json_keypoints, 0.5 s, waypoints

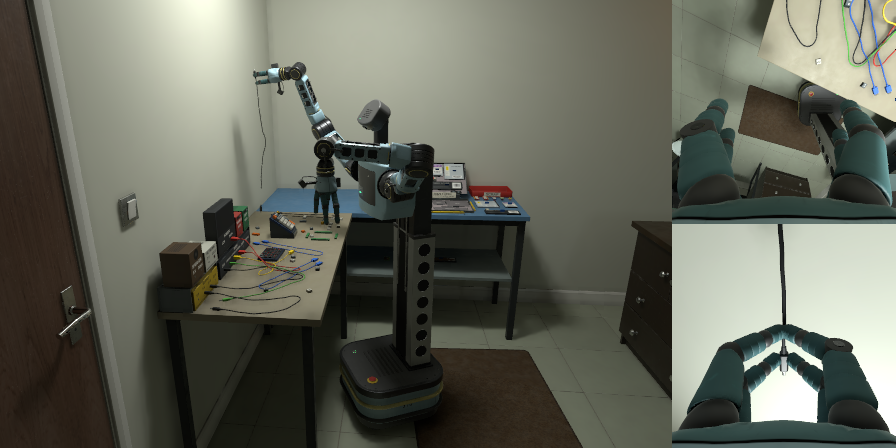R 471 -574 1548, 76 -63 -15, 64 77 0, 0, tips 19 -5 128, 19 5 128, -19 10 130, -19 -10 130. L 410 365 1134, 0 0 -100, -1 -100 0, 112, tips 19 66 131, 19 -66 131, -19 -66 131, -19 66 131. Base. Camera 826 1818 1600, -28 -91 -31, -95 30 -1
{"right": {"points": [380.2, -497.6, 1566.4, 464.9, -581.2, 1548.2, 477.7, -565.8, 1548.2], "thumb": [18.6, -4.9, 127.9], "index": [18.6, 4.7, 127.9], "middle": [-18.6, 9.7, 129.7], "ring": [-18.6, -10.2, 129.9]}, "left": {"points": [410.0, 365.1, 1253.6, 409.6, 299.6, 1133.4, 410.8, 431.3, 1133.7], "thumb": [18.6, 66.1, 131.1], "index": [18.6, -66.1, 131.0], "middle": [-18.6, -66.1, 131.0], "ring": [-18.6, 66.1, 131.0]}, "base": [0.0, 0.0, 0.000]}

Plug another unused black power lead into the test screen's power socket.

{"right": {"points": [348.6, -381.2, 1623.0, 451.5, -443.6, 1619.3, 460.4, -425.7, 1619.2], "thumb": [18.6, 21.0, 109.8], "index": [18.6, -31.9, 95.3], "middle": [-18.6, -32.3, 92.7], "ring": [-18.6, 32.4, 93.5]}, "left": {"points": [410.1, 365.2, 1253.5, 409.7, 299.5, 1133.4, 410.9, 431.2, 1133.6]}, "base": [0.0, 0.1, -0.001]}
